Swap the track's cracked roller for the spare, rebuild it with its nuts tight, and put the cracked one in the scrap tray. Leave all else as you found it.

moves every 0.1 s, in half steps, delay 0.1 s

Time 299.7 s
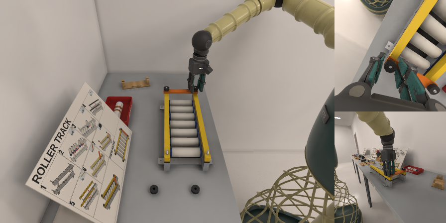C539 R539638467500600500407500463036e636544529

R501500498502402499500e501504502
R500498500502402501500
R500498500500402500500e504502501
R501498498500402500500
R501500498501402498500e498502499
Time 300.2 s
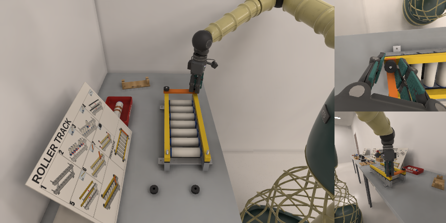C539 R539638467499600500475500403036e637545529

R499500498501428498500
R498500499500468500500
hold
R501500498500500500464
R501500498
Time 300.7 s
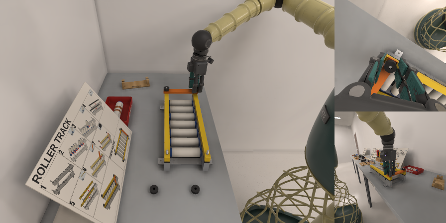C539 R539638467500600499526499403036e636545529

hold
hold
hold
hold
R501498498500540500500
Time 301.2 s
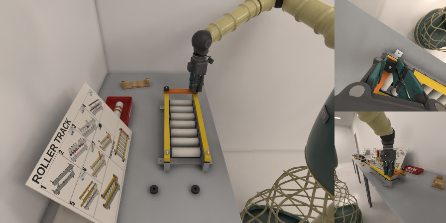C539 R539638467500600499526499403025e636545529

R501498498500582500500e500500500
R500500500500598500500
R500500500499598502500e502502501
R500498500500598500500
R500498500500598500500e503502503
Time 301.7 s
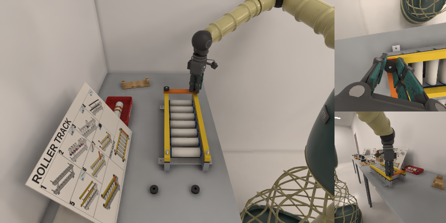C539 R539638467500600500452500412025e636544529

R500498500499600502500
R502498501499600502500e504502501
R500498500499600502500
R502500501499602502500e504502501
R502500501499602502500
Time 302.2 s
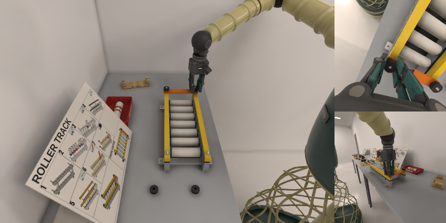C539 R539638467500600501401500488025e636544529

R502500501499604502500e506500502
R502500501499604502500
R502498501499604502500e504502501
R502498501500604500500
R502500501500604500500e500500500
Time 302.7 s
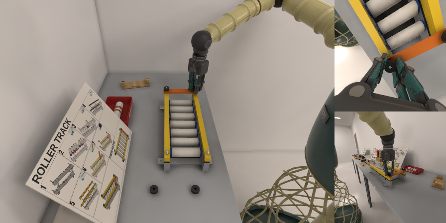C539 R539638467500600501428500569025e636544529

R502500499499602502500
R502500499499604502500e504502501
R502500499500604500500
R502500499498604499500e502502501
R502500499498604499500
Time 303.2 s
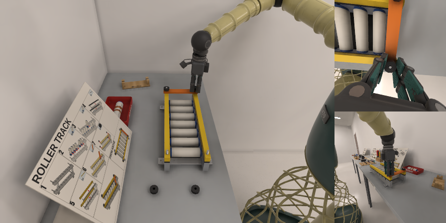C539 R539638467501600500518499598025e635544529

R502500499500604500500e505502504
R502500499499602502500
R502500499498602501500
R502498499498604501500e508504502
R502498499499604502500
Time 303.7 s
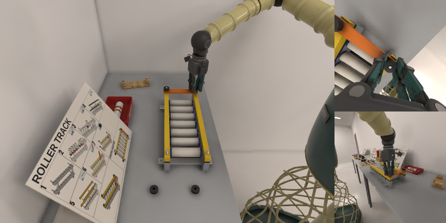C539 R539638467501600500595499531025e635543529

R502498499499604502500e508502502
R501500498499604502500
R501498498499578502500
R501498498499534502500
hold
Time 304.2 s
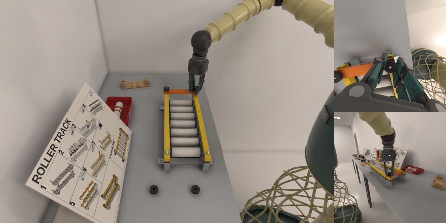C539 R539639467501600500588499453025e635543528

hold
R502498499499500502512
hold
hold
hold
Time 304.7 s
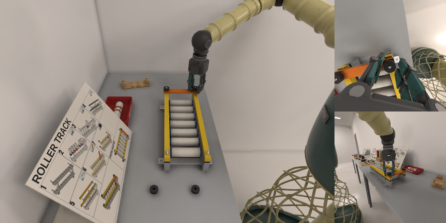C539 R539638467500600499587500450037e636543529

R498500499500490500500
R498500499500452500500e498506499
R501500498500414500500
R501500498502400501500e498502499
R500498500502396501500e498504499
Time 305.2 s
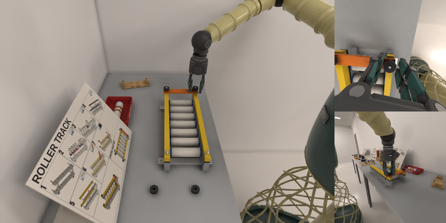C539 R539639467500600499598500482037e636543529

R501500498501396498500
R500498500500398500500e500502500
R498498499502398501500
R501500498502396501500e496504499
R499498498500396500500
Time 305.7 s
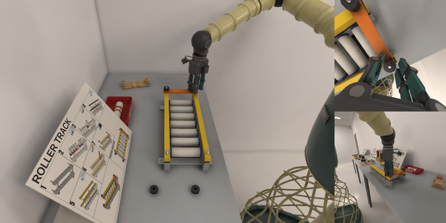C539 R539638467500600500562500578037e636544529

R500500500500396500500e500504500
R500500500502396501500
R501500498502398499500e501502502
R501498498502398499500
R501500498500396500500e504502501
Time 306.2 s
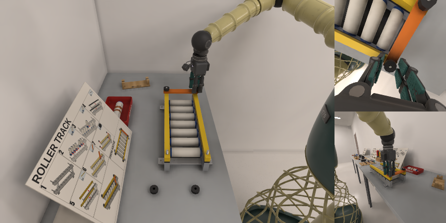C539 R539638467500600501470500595037e636544529

R501500498500396500500
R500500500500396500500e502502501
R498498499502396501500
R499498498502398501500e500504500
R501498498502398499500
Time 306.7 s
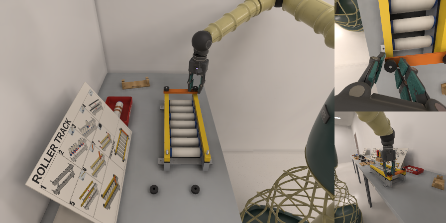C539 R539639467500600501404499527037e636544529

R500500500501396498500e500502500
R500500500500398500500
R501500498500402500500e502502501
R501498498500402500500
R501498498500402500500e500504500
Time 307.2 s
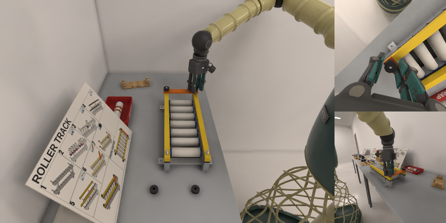C539 R539638467500600500422500437037e636544529

R500500500502402501500
R500500500502402501500e500504500
R501500498500402500500
R501500498500402500500e502504501
R500498500500432500500
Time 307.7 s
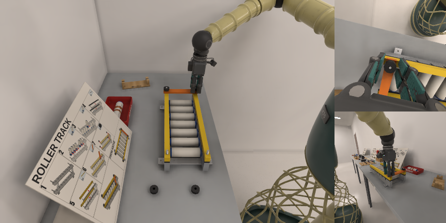C539 R539639467499600500495500400037e637545529

R500500500500472500500
hold
R501500498500500500463
hold
hold
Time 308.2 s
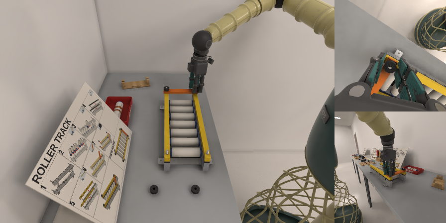C539 R539639467499600499526499404035e637545529

hold
hold
hold
R501498498501542498500
R501498498500582500500e498500499
R502498501500598500500
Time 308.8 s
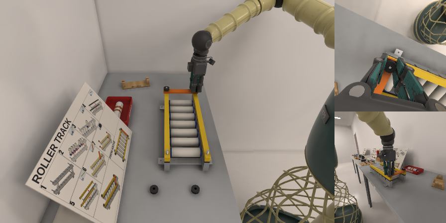C539 R539639467499600499514499401025e636544529

R500498500500600500500e498502499
R500498500500598500500
R502498501500598500500e500500500
R502498501500598500500
R502498501499598502500e502502501
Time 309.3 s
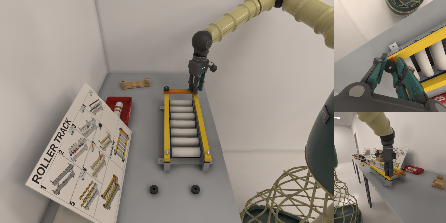C539 R539639467500600501423500436025e636545529

R502498501499600502500
R502498501498602501500e504502501
R502498501498604501500
R502500501499604502500e504500501
R502500501500604500500
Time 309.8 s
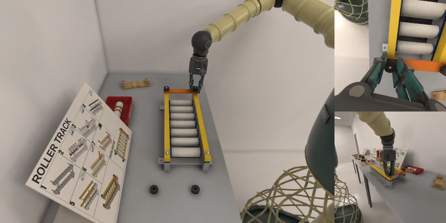C539 R539639467500600500404500527025e636544529

R502498501500604500500e500502500
R502498501500602500500
R502498501500602500500e500500500
R502498499499604502500
R502500499499604502500e504500501
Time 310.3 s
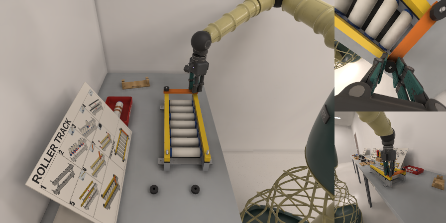C539 R539639467501600500469500595025e635544529

R502500499500604500500
R502500499498604499500e502502501
R502500499498604499500
R502500499498602501500e506504502
R502500499498602501500
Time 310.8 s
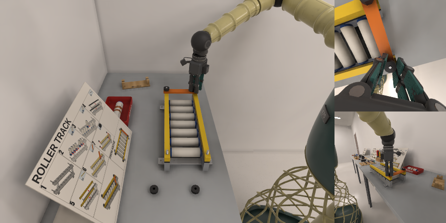C539 R539639467501600500562499579025e635544529

R502498499498604501500e506504502
R502498499499604502500
R502498499499604502500e506504502
R501498498498604501500
R501498498499604502500
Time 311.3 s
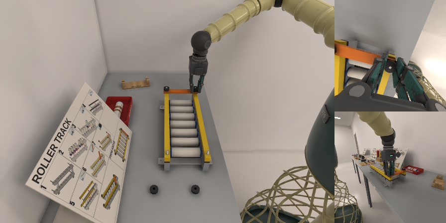C539 R539639467501600500600499492024e635544529

R501498498499576502500e504500501
R502498499499534502500
hold
hold
R501498498500498500512
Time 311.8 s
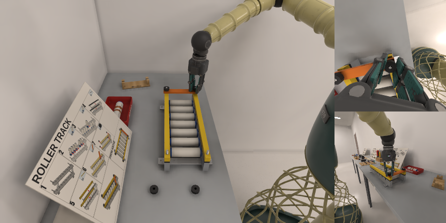C539 R539639467500600499586499450024e636544529

hold
hold
hold
R500500500500490500500
R500500500500452500500
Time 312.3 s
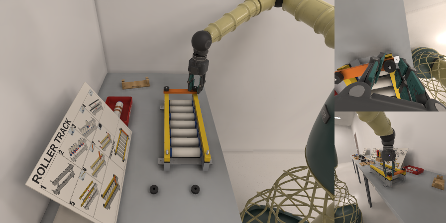C539 R539639467500600499587499451037e636544529

R501498498502414501500e500502500
R501498498502400501500
R500500500500398500500e500502500
R498500499500396500500
R501500498500396500500e498502499
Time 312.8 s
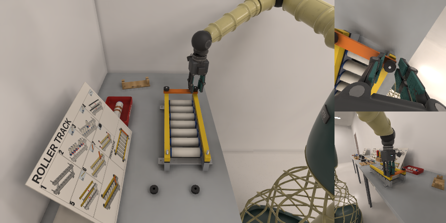C539 R539639467500600499598500521037e636544529

R501498498502396501500
R501498498502396501500e498504499
R499498498502398499500
R500500500501398498500e498504499
R500500500500396500500
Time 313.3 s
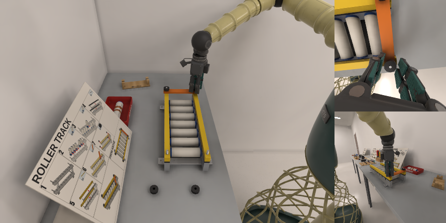C539 R539639467501600500528500596037e635544529

R500500500500396500500e500504500
R501498498502396501500
R499500498502396501500e498502499
R499500498500398500500
R500500500501398498500e500500500
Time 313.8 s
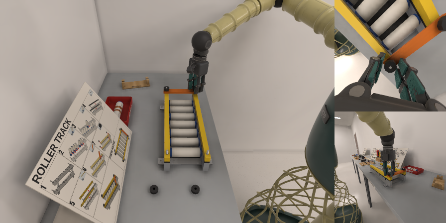C539 R539639467500600500443500582037e636544529

R500500500502396501500
R501498498502396501500e502502501
R501498498500398500500
R501500498500398500500e500504500
R500500500502400501500
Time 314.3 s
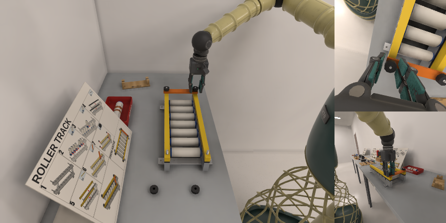C539 R539639467500600500401500489037e636544529

R500500500502402501500e502504501
R501498498501400498500
R501498498501400498500e498502499
R498500499500402500500
R500500500500402500500e502502501
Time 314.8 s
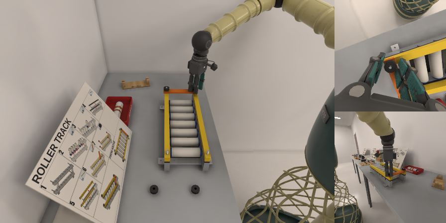C539 R539639467500600500451500413037e636545529

R501500498502402501500
R501500498502402501500e500502500
R501498498500430500500
R500498500500472500500
hold
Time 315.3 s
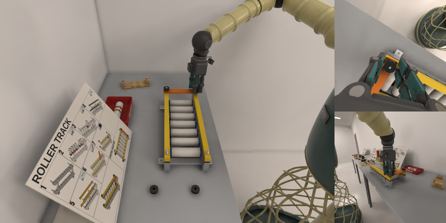C539 R539639467499600500526500403037e636545529

R501500498500500500463
hold
hold
hold
hold
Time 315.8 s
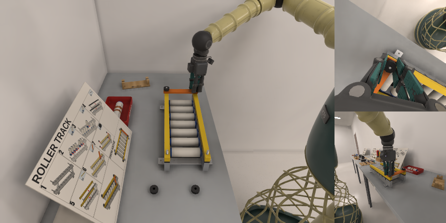C539 R539639467499600500526500404025e636545529

hold
R500500500500542500500e498504499
R500500500500584500500
R500500500498598499500e500502500
R500500500498598499500
R500500500500598500500e498500499
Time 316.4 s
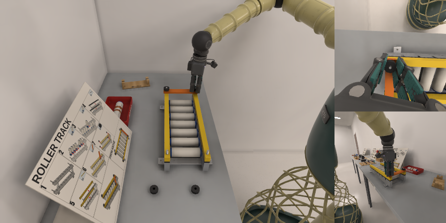C539 R539639467499600500477500403024e636545529

R500500500500600500500
R502500501499600502500e504502501
R502500501499598502500
R502500501498600501500e504502501
R502500501498602501500
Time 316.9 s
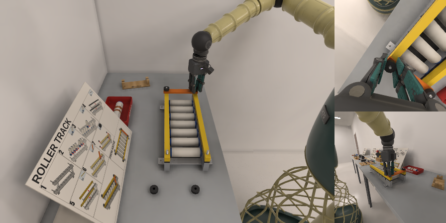C539 R539639467500600501405500469024e636544529

R502500501499602502500e502504501
R502500501500604500500
R502500501500604500500e500500500
R502500501500604500500
R502500501499604502500e504502501
